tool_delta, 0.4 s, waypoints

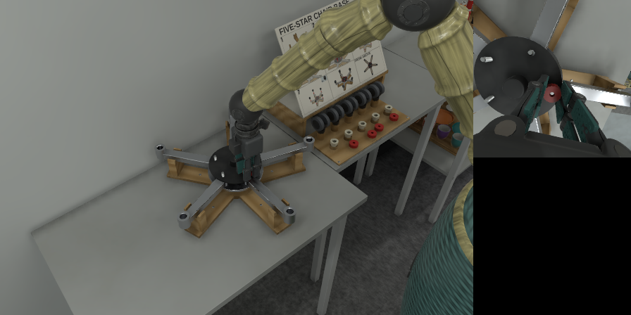R -8 922 866, -1 100 0, 51 0 -86, 25. Camera 1033, -3 71 70, 100 4 0

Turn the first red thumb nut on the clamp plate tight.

R500501501500501500512
